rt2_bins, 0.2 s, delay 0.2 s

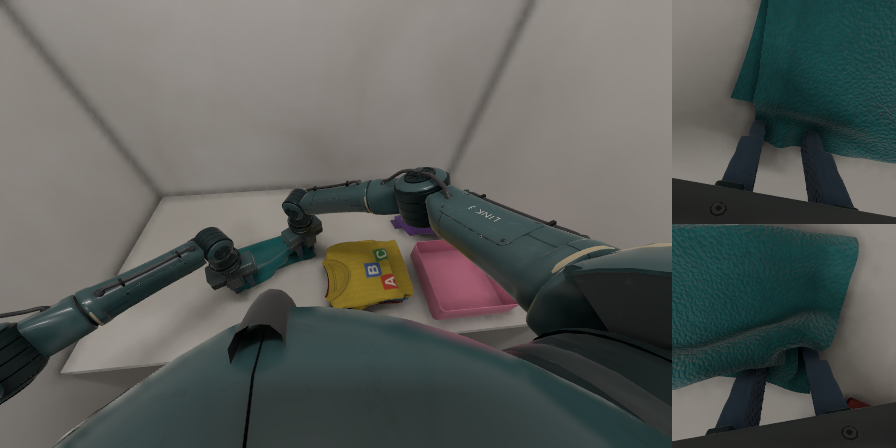R 512 -21 798, 1 1 -100, 46 -89 0, 33. L 437 169 795, 1 0 -100, 23 -97 0, 32. Base. Head -14 50. Camera 103 -19 1401, 62 -16 -77, -24 -97 0

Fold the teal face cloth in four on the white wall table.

0 128 127 127 128 128 128 200 128 127 128 128 128 128 199 128 128 128 128 128
